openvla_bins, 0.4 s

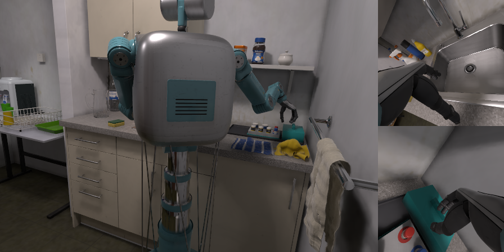R 620 -34 1461, -6 97 24, 100 7 -3, 34, tips 15 22 124, 21 71 125, 4 72 125. L -111 -84 1400, -5 97 25, 26 25 -93, 96, tips 15 12 123, 21 -106 124, 4 -106 125. Base. Camera 706, 5 -97 -25

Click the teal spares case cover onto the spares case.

155 131 125 125 178 139 91 128 128 128 128 128 128 128 128 128 128 128 128 128 128 128 255 128 128 128 128 128 128 128 128 128 128 128 128
